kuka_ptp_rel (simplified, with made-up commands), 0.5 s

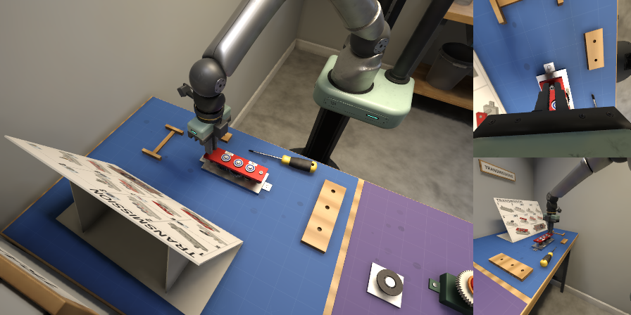R joints 40 44 20 83 -17 56 -96, 576 -271 931, 0 0 -100, -99 17 0, 9. Torso joints 523. Camera 977 -17 1496, -56 -25 -79, -45 89 5

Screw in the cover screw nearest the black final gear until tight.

PTP_REL {A1 -9.53, A2 -1.52, A3 -14.98, A4 0.32, A5 12.53, A6 -1.52, A7 55.42}
GRIP(0.5)
